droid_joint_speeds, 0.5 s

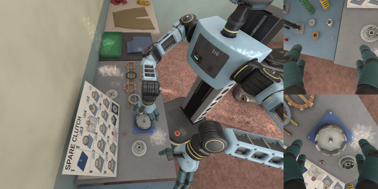R joints 63 -4 -63 73 -127 105 130, 476 70 807, 3 2 -100, -41 91 0, 112, tips 18 -65 131, 19 64 131, -19 64 131, -19 -64 131. L joints 106 77 -104 117 -109 74 -62, 511 351 891, 45 11 -89, -21 -95 -22, 112, tips 19 66 131, 19 -66 131, -19 -66 131, -19 66 131. Torso joints 579. Base. Camera 653 348 1450, -27 -52 -81, -91 42 4

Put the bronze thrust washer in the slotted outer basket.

[-0.10, 0.27, 0.02, 0.40, -0.06, -0.03, 0.12, 0.19, 0.000, 0.026, 0.000, 0.000, -0.027, 0.000, 0.000, -0.024, 0.000, 0.000, 0.024, 0.000, 0.00, 0.00, 0.00, 0.00, 0.00, 0.00, 0.00, 0.00, 0.000, 0.000, 0.000, 0.000, 0.000, 0.000, 0.000, 0.000, 0.000, 0.000, 0.000, 0.000, 0.000, 0.000, 0.000, 0.000]
